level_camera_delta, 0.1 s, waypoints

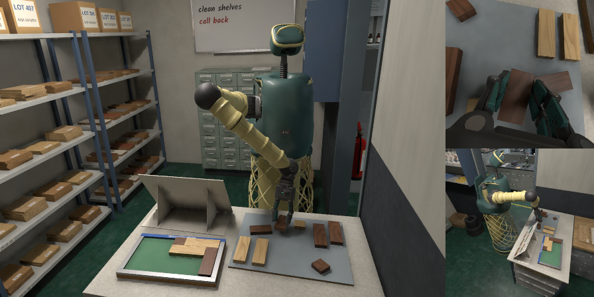R 225 785 1122, -19 90 -39, -90 0 44, 48. Base. Camera 860, -2 36 93, 100 5 0

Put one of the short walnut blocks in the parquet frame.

R459447476501499500490 B500500500
